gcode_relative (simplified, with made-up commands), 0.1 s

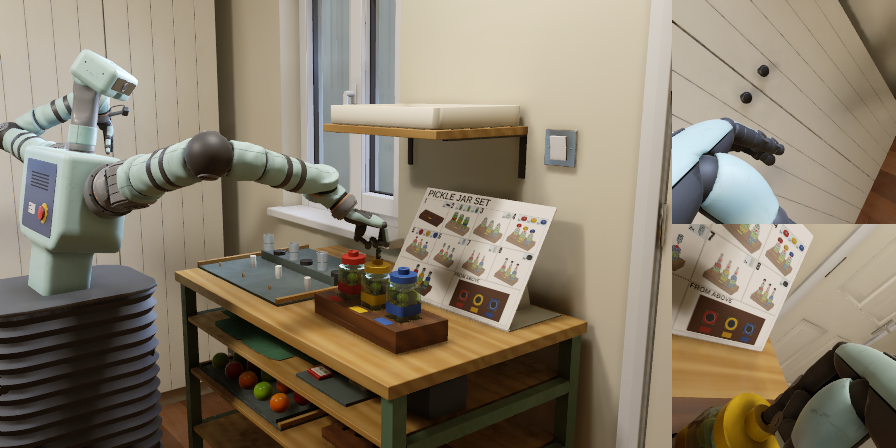R 489 -592 170, 12 -9 -99, 63 -76 15, 0, tips 18 37 68, 15 42 105, 5 37 62. L 304 469 346, 0 -1 -100, -41 -91 1, 81, tips 13 10 103, 18 -89 104, 3 -90 105. Base. Camera -505 -1668 525, 62 76 -19, 77 -63 -1

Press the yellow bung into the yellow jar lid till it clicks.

T1 G91 G1 X0.4 Y0.2 Z-2.3
T1 M100 (index) -0.2 -0.9 -0.9
T2 G91 G1 X-0.1 Y0.4 Z-0.2
